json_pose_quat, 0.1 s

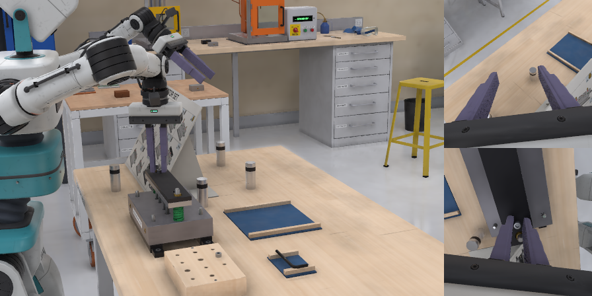R 388 -119 144, 0 0 -100, -98 22 0, 17. L 556 192 322, 67 -37 -64, -48 -88 0, 72. Base. Camera 307 -1744 636, 14 95 -27, 99 -16 -3
{"right": {"position": [0.388, -0.119, 0.144], "rotation": [0.002, 0.626, -0.780, 0.000], "gripper": 0.017}, "left": {"position": [0.556, 0.192, 0.322], "rotation": [0.106, 0.877, -0.223, 0.411], "gripper": 0.072}, "base": [0.000, 0.000, 0.000]}

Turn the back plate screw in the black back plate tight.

{"right": {"position": [0.390, -0.119, 0.144], "rotation": [0.002, 0.791, -0.612, 0.000]}, "left": {"rotation": [0.106, 0.877, -0.224, 0.411]}}
